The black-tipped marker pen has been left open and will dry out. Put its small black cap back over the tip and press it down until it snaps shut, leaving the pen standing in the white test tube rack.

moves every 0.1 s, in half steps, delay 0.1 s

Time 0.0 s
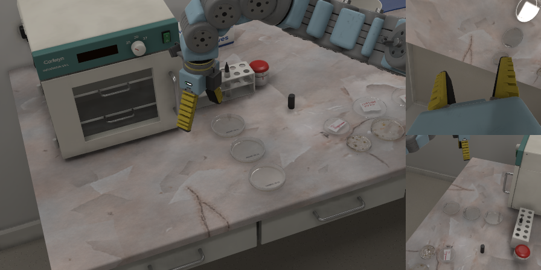C541 R484723522495600499557504582092e542670532

hold
B500495500
B500483500
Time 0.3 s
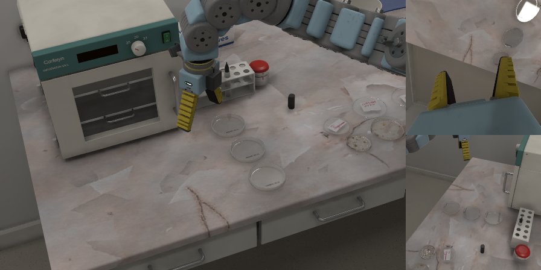C541 R484723522495600499557504582092e542670532

B500468500
B500455500
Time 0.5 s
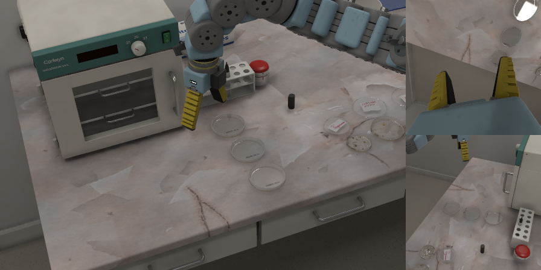C541 R486723523495600499557504582092e545670533

B500448500
B500448499
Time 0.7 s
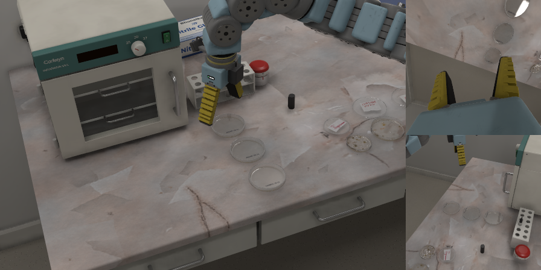C541 R499723527495600499557504582092e554670537

B500455499
B500467500
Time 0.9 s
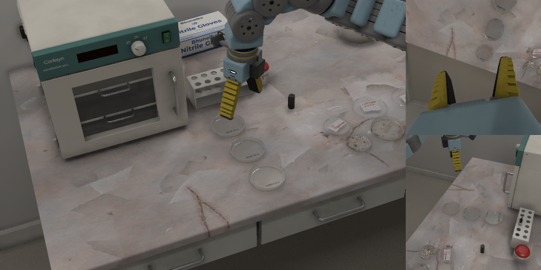C541 R510723532495600499557504582092e565670541

B500482500
hold
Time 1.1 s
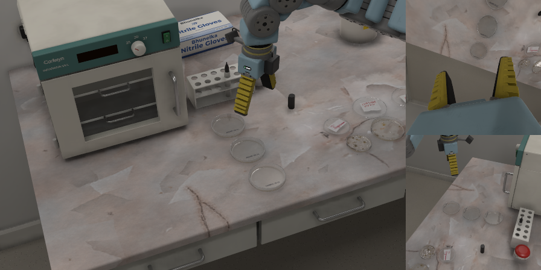C541 R516724534495600499557504582092e573670544

hold
hold
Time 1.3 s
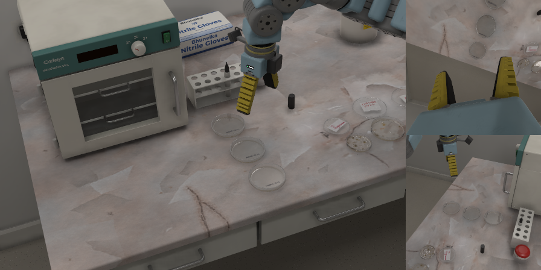C541 R516723534494600499557504582092e575670545

hold
hold
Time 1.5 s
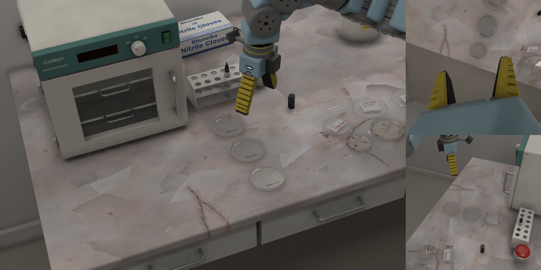C541 R516723534495600499557504582092e574670544

hold
R503506518500500503500
R505512536501498508500
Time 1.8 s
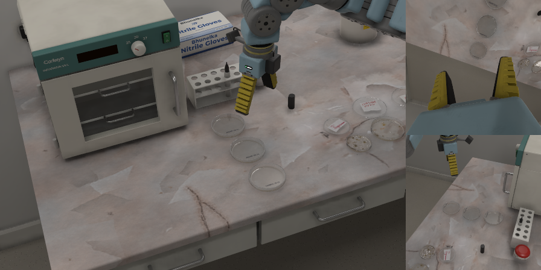C541 R516723534495600499557504582092e574670544

R512520553499498513500
R514524563500498516495
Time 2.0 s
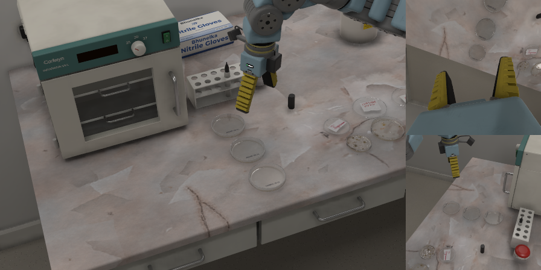C541 R516725538492600500556505582092e577671547

R519530575504498520500
R524536579506498521494
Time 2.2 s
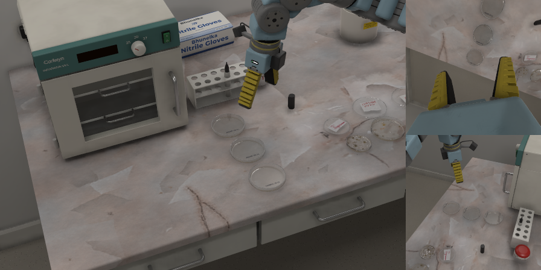C541 R517727543488599499556508583091e583672552

R530540582509498523500
R531540583512498526495e589574529
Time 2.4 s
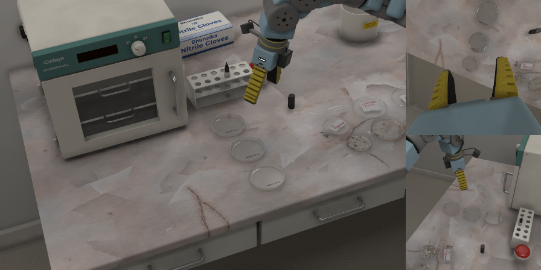C541 R521731554479598501554510584082e591675557

R540544579512498526500e591588518
R538544584515498529494e601574511
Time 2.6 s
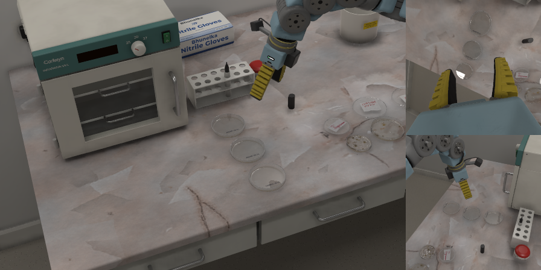C541 R524736562472596505552511585077e599681560

R549550577516498527500
R549550569519498527494
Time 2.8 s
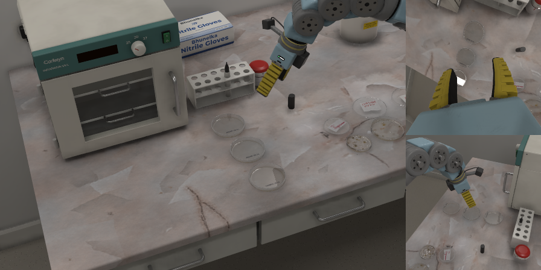C541 R528741571461592510550512586072e610689562

R554550568522500527500e603540494
R554550566522500527494e600544486
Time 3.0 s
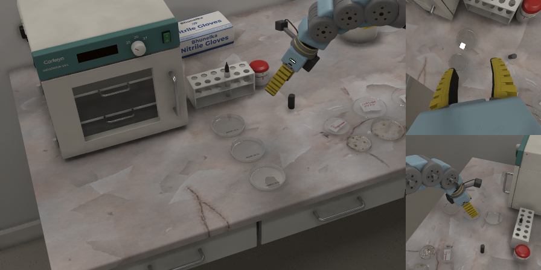C541 R532745577455588514549512586069e621693562

R557552560522498527500e595546482
R555550553523498525495
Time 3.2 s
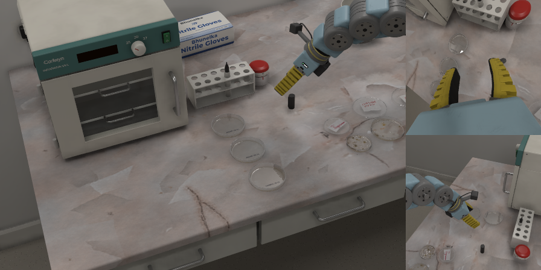C541 R538750585447582520548509587064e632698561

R550544543523500523500
R542534537521500518500
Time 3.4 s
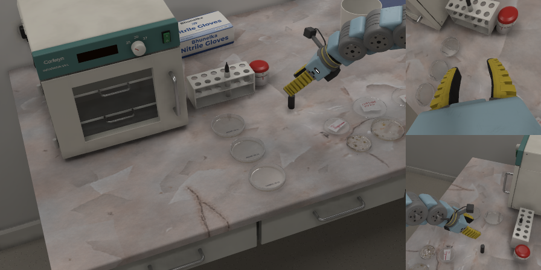C541 R544756591439575526546507588059e641703559

R533526526517500514500
R521518516511500512500
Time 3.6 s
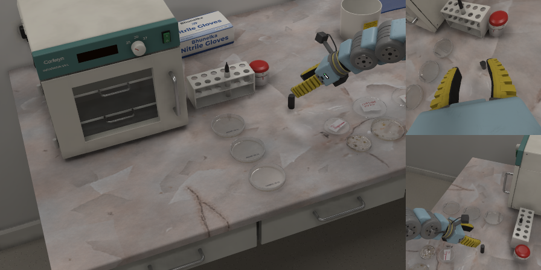C541 R549761596434568532546503589057e647706557

R512512508e513504501
R505504507e503492508
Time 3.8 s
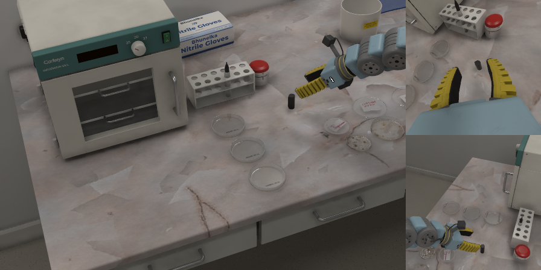C541 R553763598430562536546501589057e650708556

hold
hold
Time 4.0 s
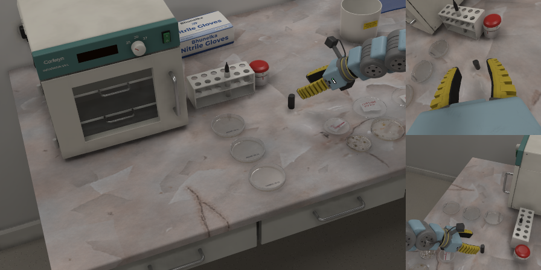C541 R554764599429561536546500589057e651707557

R500500500
hold
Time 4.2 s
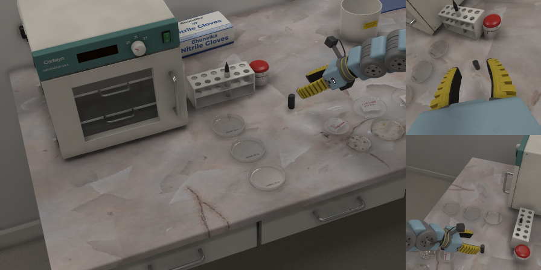C541 R554764599429561536546500589057e651707557

hold
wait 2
R490516505
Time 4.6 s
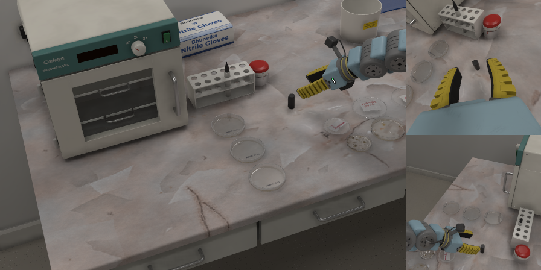C541 R554764599429561536546500589057e651707557

R484534510501500498496
R475544513
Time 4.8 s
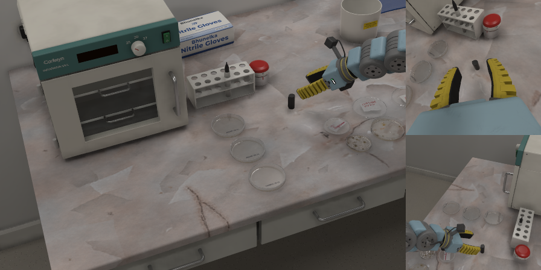C541 R553766600429561536546500589057e649708558

R476552516500500500490
R475550513e457512510
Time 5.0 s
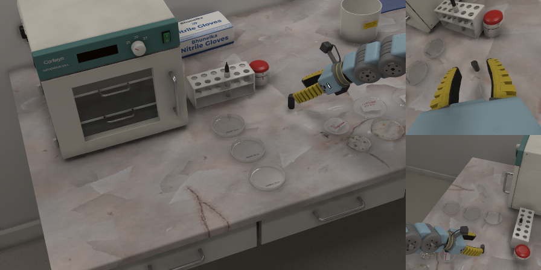C541 R550770601429561536545500589057e646710558

R482544511501500498485e460506510
R486534509e465504507
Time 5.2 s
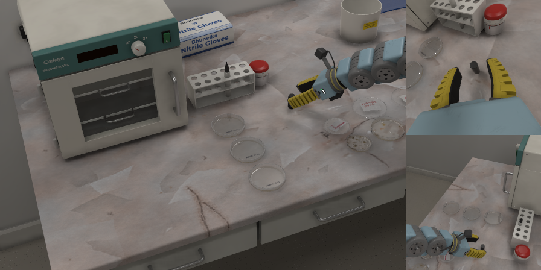C541 R547776602429561536545500589054e641711560

R489524509
R495516506
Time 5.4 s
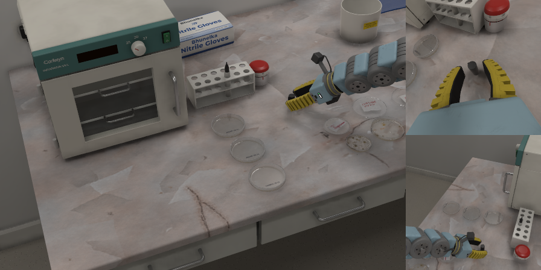C541 R546780604429561536545500589043e637711561

hold
hold
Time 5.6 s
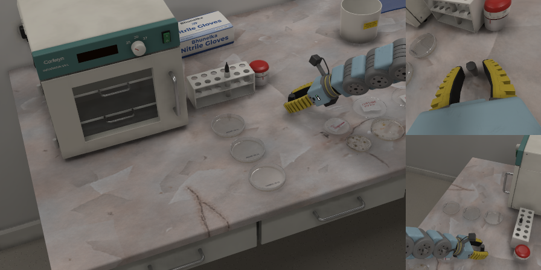C541 R545782604429561536545500589043e635711561

R500498500500500500481
hold
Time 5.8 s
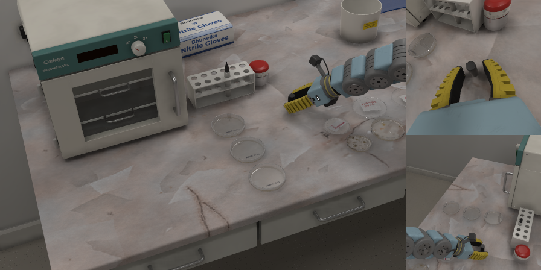C541 R545782604429561536545500589043e635712561

hold
hold
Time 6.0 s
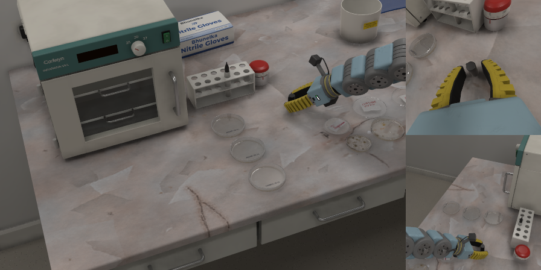C541 R545781604429561536545500589030e635711561

R500500500500500500493
hold
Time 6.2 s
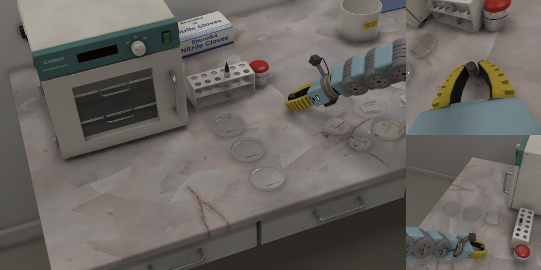C541 R545781604429561536545500589025e635711561

R500500500500500500492
hold
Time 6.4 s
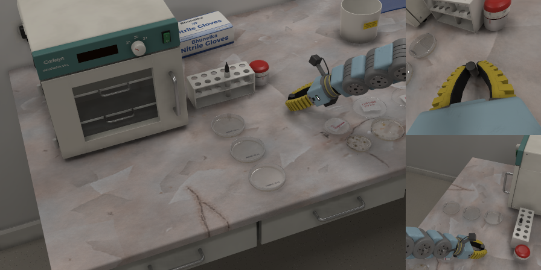C541 R545781604429561536545500589019e635711561

R500500500500500500492
R500500500500500500493
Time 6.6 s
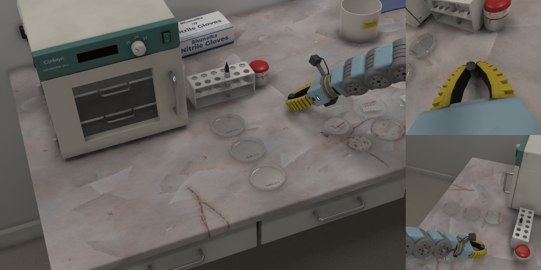C541 R545781604429561536545500589015e635711561

R500502500500500500494
R500502500500500500494
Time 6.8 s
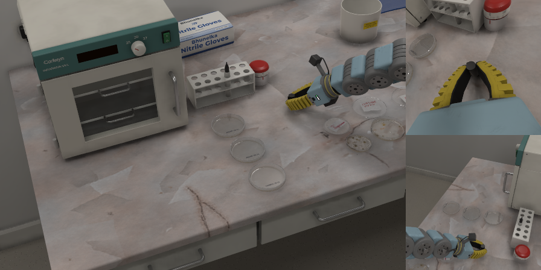C541 R545781604429561536545500589014e635711561

R500502500500500500494
hold
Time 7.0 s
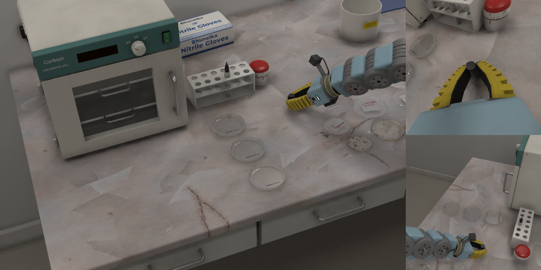C541 R545781604429561536545500589014e635711561

hold
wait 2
R497484500
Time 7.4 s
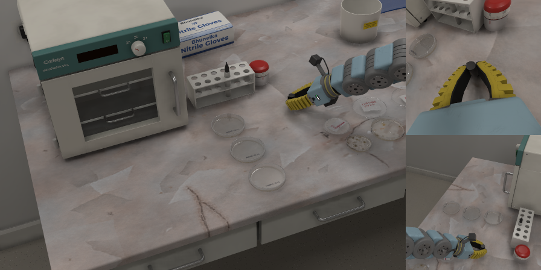C541 R545781604429561536545500589014e635711561

R492466501
R486452501500506500500e504480501
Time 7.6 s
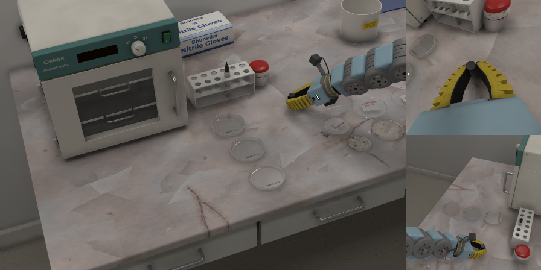C541 R545780604429561536545500589014e635711561

R486444501500510500500e504484495
R473428500499514502500e492486491
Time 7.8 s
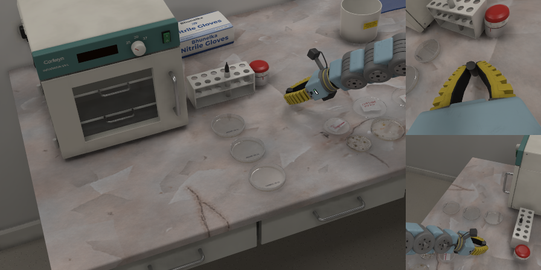C541 R544775605430561538547499588014e636709561

R462418507499518502500
R452420509500520500500
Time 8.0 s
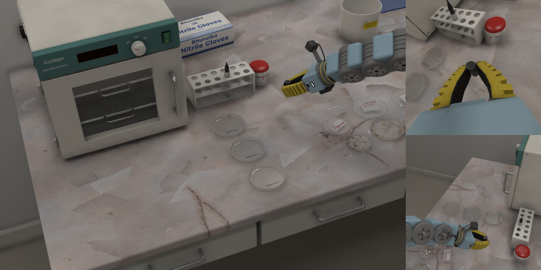C541 R541767604432561541552500586014e635707560

R443426511500520500500
R429440512500520500500
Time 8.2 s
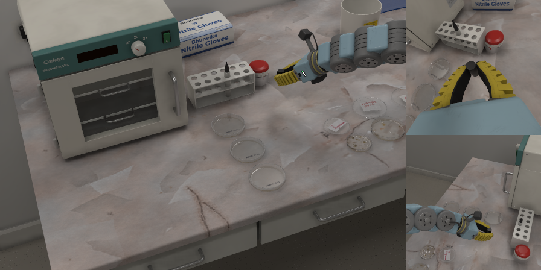C541 R537760605434561545557500582014e631705559

R422456514500520500500
R426472512501520498500
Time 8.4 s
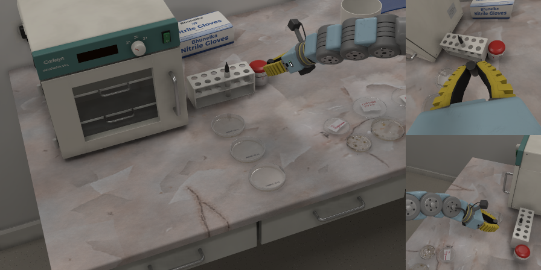C541 R530752606438561549562500578014e622704558

R434486509501518498500
R448496505500512500500
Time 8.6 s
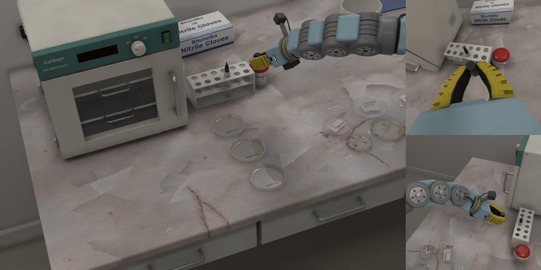C541 R520747609443561555569500572014e612703556

R463502503500508500500
R482504500
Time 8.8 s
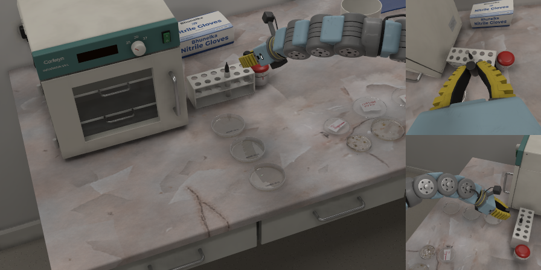C541 R513746610446561558573500568014e603703554

R490500499500502500500
R497502500
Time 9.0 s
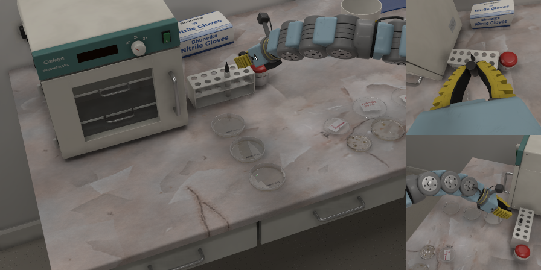C541 R511747610447561559574500567014e600703553

hold
hold
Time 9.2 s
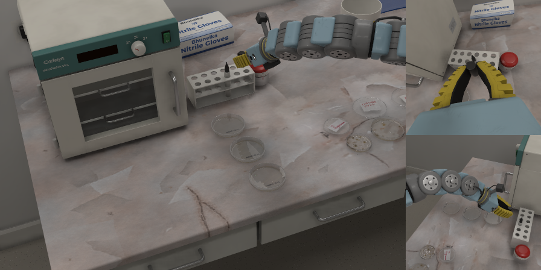C541 R511747610447561559575500567014e599703553

hold
hold
R486500517
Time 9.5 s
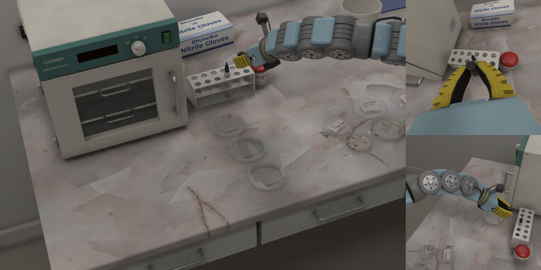C541 R511747609447561559575500567014e599703553

R471500530
R462498538
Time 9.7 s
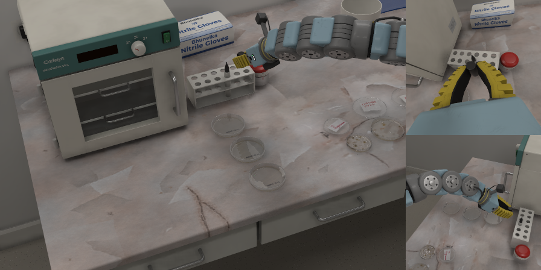C541 R510747611447561559574500567014e597703553

R463502539503500500500
R468506533
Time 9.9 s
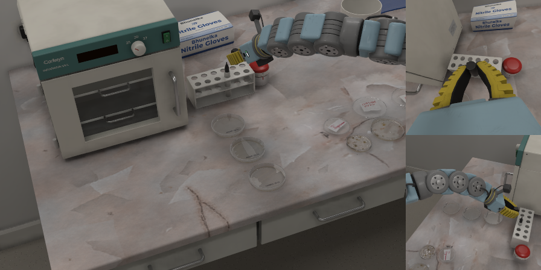C541 R505747616447561559574500567014e591701553

R479516521
R491524511
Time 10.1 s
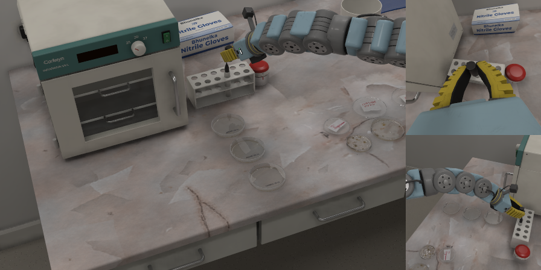C541 R501748619447560559574500567014e585700552

R496524502
R501526498
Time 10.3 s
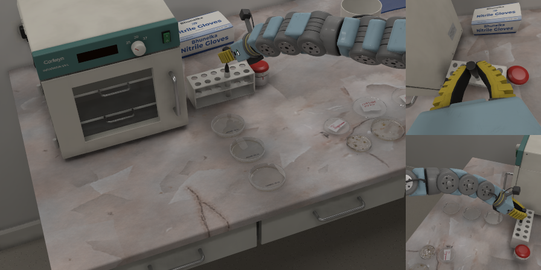C541 R500750621447560559574500567014e581700551

R501528498
R500526500
